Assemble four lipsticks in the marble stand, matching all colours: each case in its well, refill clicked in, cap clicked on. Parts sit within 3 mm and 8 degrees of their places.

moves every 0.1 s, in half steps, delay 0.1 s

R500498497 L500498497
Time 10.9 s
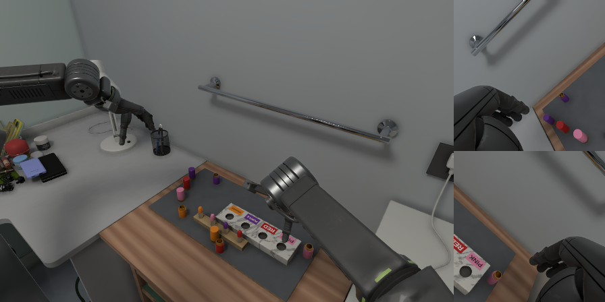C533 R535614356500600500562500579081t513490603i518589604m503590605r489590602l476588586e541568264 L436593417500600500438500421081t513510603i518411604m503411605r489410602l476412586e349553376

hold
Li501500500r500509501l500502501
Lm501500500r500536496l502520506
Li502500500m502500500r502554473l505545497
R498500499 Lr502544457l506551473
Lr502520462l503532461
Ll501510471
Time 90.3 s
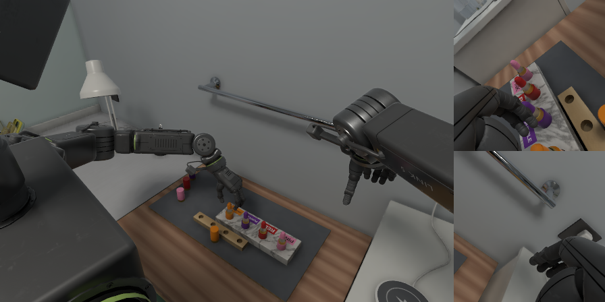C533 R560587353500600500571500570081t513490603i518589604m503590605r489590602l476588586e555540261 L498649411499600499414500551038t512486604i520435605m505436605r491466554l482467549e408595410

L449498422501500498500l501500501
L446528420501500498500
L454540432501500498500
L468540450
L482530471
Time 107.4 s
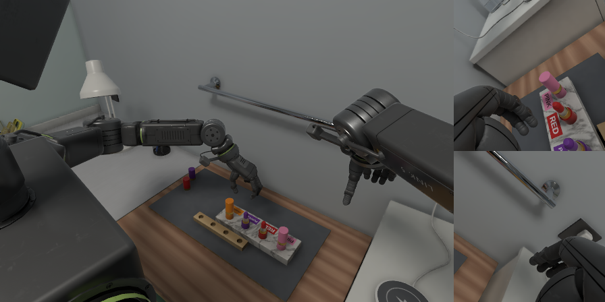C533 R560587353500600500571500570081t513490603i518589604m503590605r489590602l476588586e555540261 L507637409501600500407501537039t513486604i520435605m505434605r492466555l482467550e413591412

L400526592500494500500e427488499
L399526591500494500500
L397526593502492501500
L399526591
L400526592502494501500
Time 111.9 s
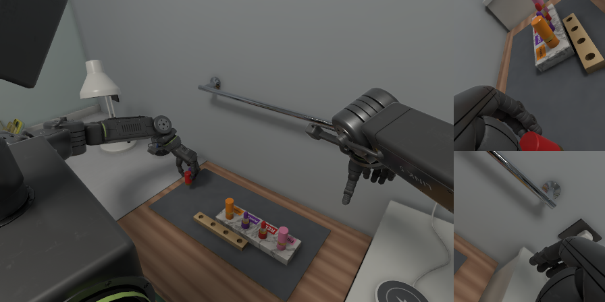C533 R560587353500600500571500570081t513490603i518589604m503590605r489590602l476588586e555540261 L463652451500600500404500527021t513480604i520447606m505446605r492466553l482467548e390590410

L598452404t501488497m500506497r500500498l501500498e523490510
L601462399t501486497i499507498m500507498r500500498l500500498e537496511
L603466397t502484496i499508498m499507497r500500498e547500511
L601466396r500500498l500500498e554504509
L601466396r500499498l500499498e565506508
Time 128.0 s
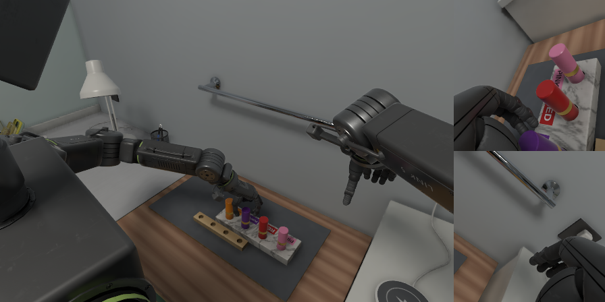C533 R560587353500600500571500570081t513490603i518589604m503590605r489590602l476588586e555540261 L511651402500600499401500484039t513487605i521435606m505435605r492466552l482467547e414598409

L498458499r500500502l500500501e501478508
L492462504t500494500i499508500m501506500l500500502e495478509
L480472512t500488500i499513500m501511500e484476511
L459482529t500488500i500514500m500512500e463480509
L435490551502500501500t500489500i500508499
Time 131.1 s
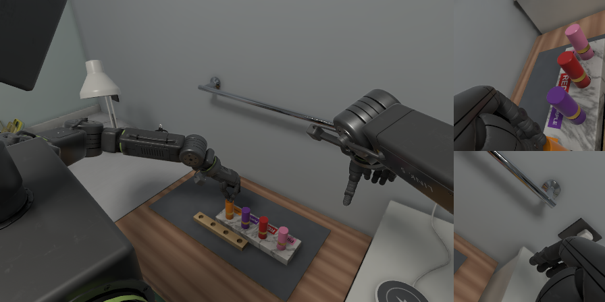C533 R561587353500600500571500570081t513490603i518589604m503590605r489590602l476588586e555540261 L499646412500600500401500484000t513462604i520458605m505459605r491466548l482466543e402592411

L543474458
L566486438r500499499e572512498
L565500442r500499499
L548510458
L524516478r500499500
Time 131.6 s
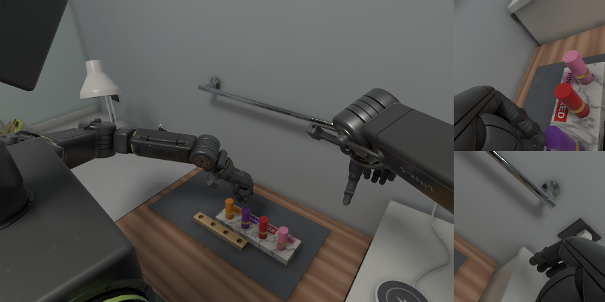C533 R560587353500600500572500570081t513490603i518589604m503590605r489590602l476588586e555540261 L510643403500600500401500484000t513462604i520458605m505459605r492464547l482465542e412593411

L507520491t501491496i498505498m500504498r500499499
L500524497t500498499i499502499m500501499r500499500
L497528498i499501500m500500499r500500501l500500501
L497530500r500501503l500501502
L494530501t501494498i499503499m500503499l500501503
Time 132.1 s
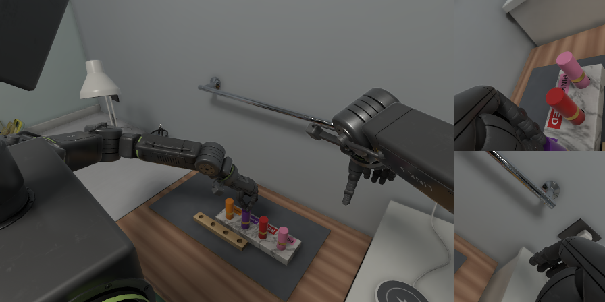C533 R560586353500600500571500570081t513490603i518589604m503590605r489590602l476588586e555540261 L511646402501600500401501484000t513463604i520458605m505458605r492464547l482465543e414595410

L496530502t501489496i498506498m500506498
Lt502486495i498507497m500507497r500500499l501500500
Ll500499498
Lt502487495i498506497m499505497
Lt501489496
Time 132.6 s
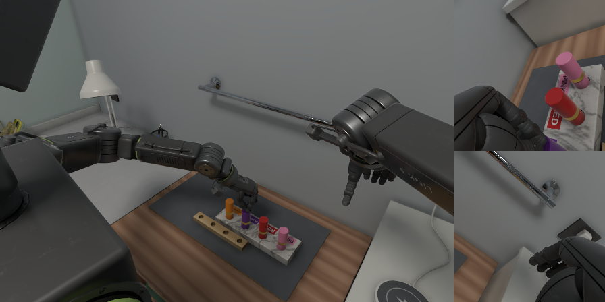C533 R560587352500600500571500570081t513490603i518589604m503590605r489590602l476588586e555540261 L511646402501600500401501484000t513462604i520458605m505459605r492465548l482465544e414596410

Lt501488495
L496516502t502486494i498508497m500506497r500499499
L497492500
L502476497
L509468492t502487495m500505497
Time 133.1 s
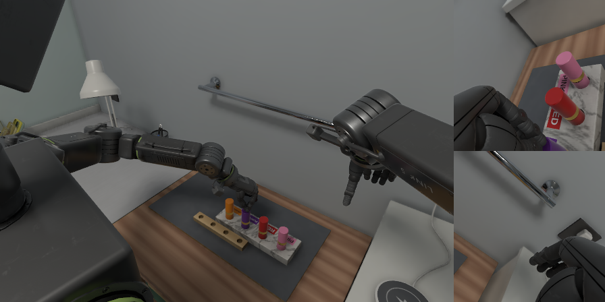C533 R560587353500600500571500570081t513490603i518589604m503590605r489590602l476588586e555540261 L511646402500600500401500484000t513461604i520459605m505460604r492464547l481465543e414596410

L527468472t501489495i498506497
L555480449t501490496m500504498
L567494440
L558506451t501488495i497507497m500505497
L536514470
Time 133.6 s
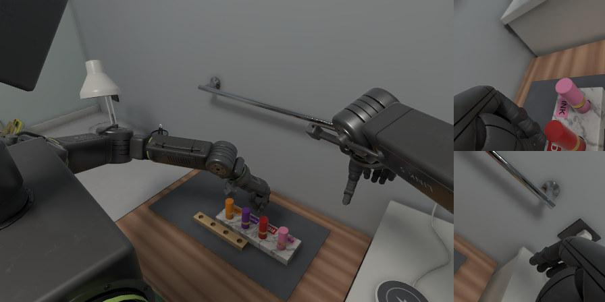C533 R560586353500600500572500570081t513490603i518589604m503590605r489590602l476588586e555540261 L520642395500600500401500484000t513461604i521458605m505459605r492464547l481465543e422596409

L515518487t501492497i498505498m499504498r499500499l500500499e519506492
L502522494t500499499i500502499m499500500l501500500e506506495
L496526499t500499499r500501502l501501501e501508496
L496530499r500501503l501501503e499510494
L497528500r500501503
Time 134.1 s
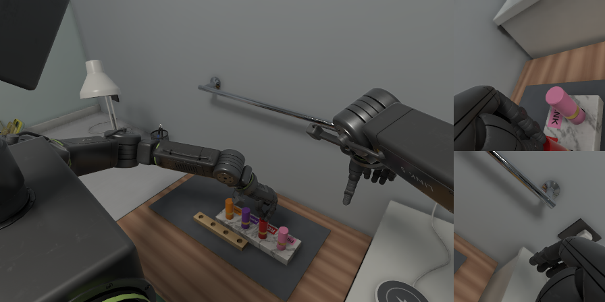C533 R560587353500600500571500570081t513490603i518589604m503590605r489590602l476588586e555540261 L523646392500600500401500484000t513463604i520457605m505459605r491464548l482466543e427598407

L496530502t501495498i499503499m499501499
L495530504t501489496i498505498m499504498
Lt502486494i498507498m500505497r500500499l500500499
Lt501486495m501505497r500499498
Li498506498l500499498
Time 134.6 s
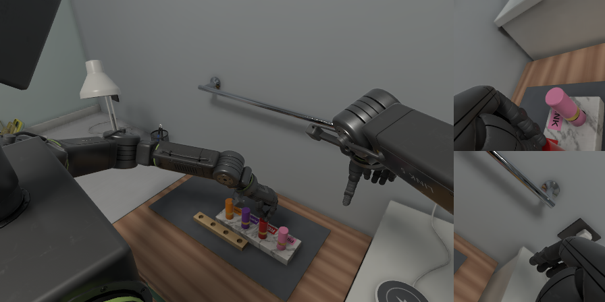C533 R560587352500600500571500570081t513490603i518589604m503590605r489590602l476588586e555540261 L524647392502600500401502484000t512461603i520460605m504460604r491465550l482466545e427598407

Lr500499498
L492524501t501490496i498504498m499504498
L497504500t501492497i498504498
L501482498t501491496
L506472495t501489496i498505498m499505498
L518466484t501489495
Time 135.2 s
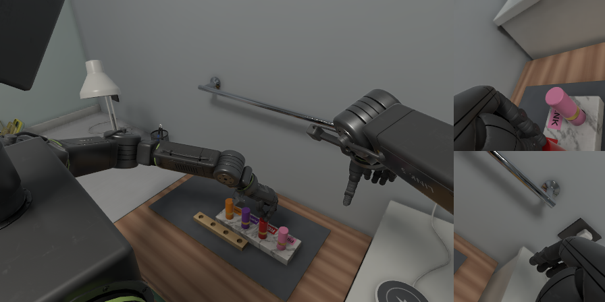C533 R560587353500600500571500570081t513490603i518589604m503590605r489590602l476588586e555540261 L524646392500600500401500484000t513460603i520458605m505460604r491464547l482465543e427598407

L541474461
L564486441t501492497i498506498m500504498
L564500444t501491496i498507497
L548510458t501492497
L523516477t501493497i499506498m500503498r500500501
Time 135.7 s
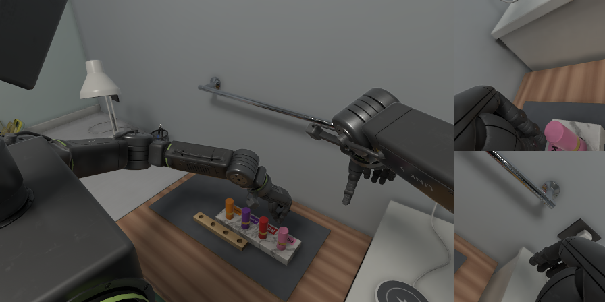C533 R560587353500600500572500570081t513490603i518589604m503590605r489590602l476588586e555540261 L534642384500600500401500484000t513460603i520458605m504460605r491464547l482465543e439598402

L506520489t501498499i499503499m501501499r500500499
L498524499t501500500i499502499m501500500r500501501l501501501
L494528501t499501500i499501500m500499501r500501503l501501503
L496528502r500501504
L496530502t499498499i500501500m499500500r500501504l500501503
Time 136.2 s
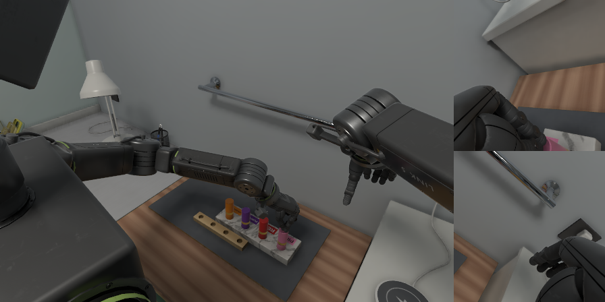C533 R560587353500600500571500570081t513490603i518589604m503590605r489590602l476588586e555540261 L536646382500600500401500484000t513462604i520458605m505459605r492465549l482466544e440600401

L496530502t500493497i499504498m500502498
Lt501489496i498506497m500505497r500500499l500500499
Lt502486495i498507497m500506497
Lt502487495r500500498
L492528504m500505497r500500498l501499498
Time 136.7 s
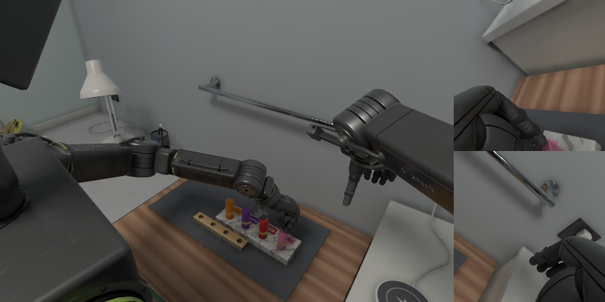C533 R560587352500600500571500570081t513490603i518589604m503590605r489590602l476588586e555540261 L536647382501600500401501484000t513461603i520459605m505460604r492465551l482467546e440600400

Lt501492497i498504498m500503498
L493520502t501493497r500499498l500499499
L493506502e499494504
L492476501t501496498i499501499m500501499r500499500e499482512
L489438501t500510502i501490502m500488502r500501502l500500501e498466519
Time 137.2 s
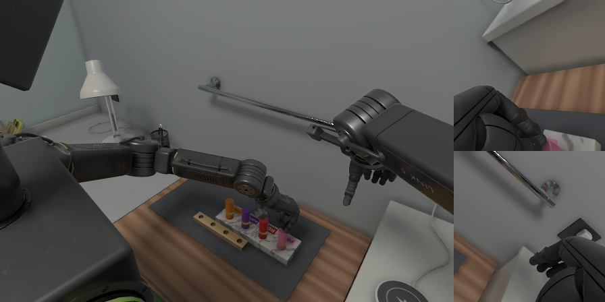C533 R560587353500600500571500570081t513490603i518589604m503590605r489590602l476588586e555540261 L536646382501600500401501484000t513460603i520459605m505460604r492465548l482465544e440600401

L474402495t499526502i501478501m501479501r500501505l501502505
L449386488t499531501i501479500m501477501r500501503l500501503
L422398480i500481499m500480500r500500502
L403422478i498490499r500500502l500500501e435456541
L403446478e435454538
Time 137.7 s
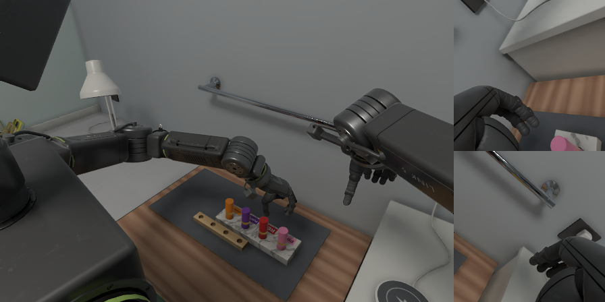C533 R560587353500600500571500570081t513490603i518589604m503590605r489590602l476588586e555540261 L527628381501600501401501484043t512489605i521433606m506433606r492466553l482467547e436593406

L418466482i499498500e445464528
L441480487r500500501l500500501e462480516
Lr500500501l500500501e481490508
L485496496l500500501
hold
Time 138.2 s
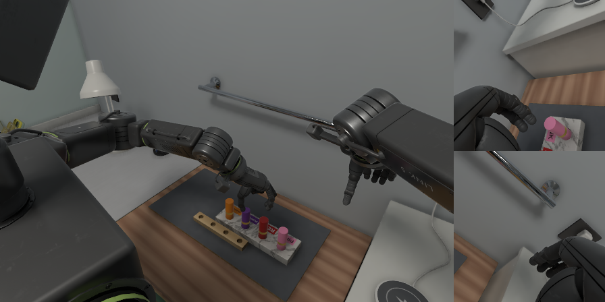C533 R560587353500600500571500570081t513490603i518589604m503590605r489590602l476588586e555540261 L514623378500600501401501484049t512492604i520430606m505430606r492466555l482467549e426587411

hold
hold
hold
hold
hold
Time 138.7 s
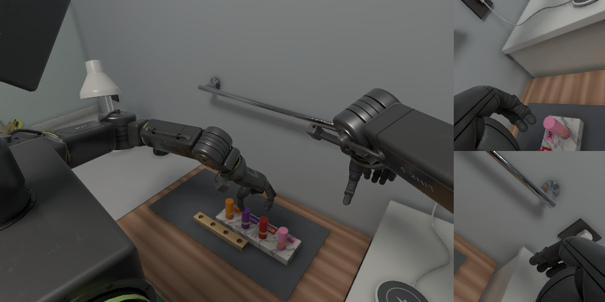C533 R560587353500600500571500570081t513490603i518589604m503590605r489590602l476588586e555540261 L514622378500600500401500484049t512492604i520430606m505430606r492466555l482467550e426586412

hold
hold
hold
hold
hold
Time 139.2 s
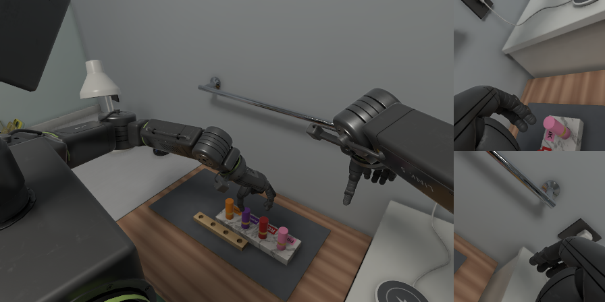C533 R560587353500600500571500570081t513490603i518589604m503590605r489590602l476588586e555540261 L514622378500600500401500484049t512492604i520430606m505430606r492466555l482467550e426586412

done
